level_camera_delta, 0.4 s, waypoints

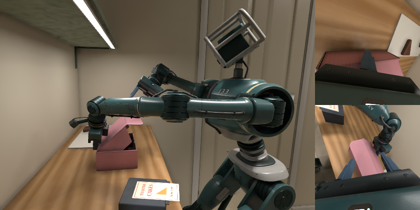R -79 134 860, -48 67 -57, -84 -55 5, 75. L -254 312 818, -18 90 40, -12 -42 90, 0. Base. Camera 1224, 0 16 99, 100 -2 0

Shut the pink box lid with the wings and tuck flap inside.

R472510503493512473500 L500500500 B500500500
